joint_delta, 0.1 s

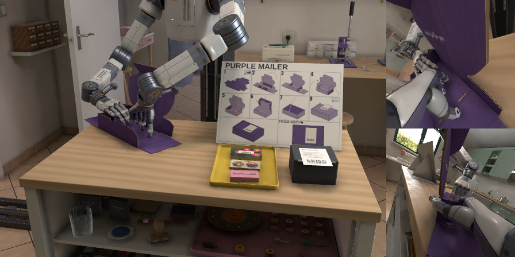R joints 30 18 -47 65 108 -60 -79, 478 27 1, -18 54 -82, 16 84 52, 28, tips 90 59 89, 22 97 124, 4 107 129, -13 102 123, -39 124 84. L joints 70 42 -105 75 126 -55 -96, 498 196 17, 1 0 -100, 31 95 0, 44, tips 15 -8 124, 15 -90 125, 6 -43 73, -10 -41 64, -21 -39 59. Torso joints 768. Base. Camera 1350 1331 541, -65 -68 -34, -72 70 -1

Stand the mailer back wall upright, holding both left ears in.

R504494500486503495502491t499505497i500494501m500498500r500499500l500499501 L490492497482497504493505t500505500i499500500m500500500r500500499l500500500 T499 B500500500
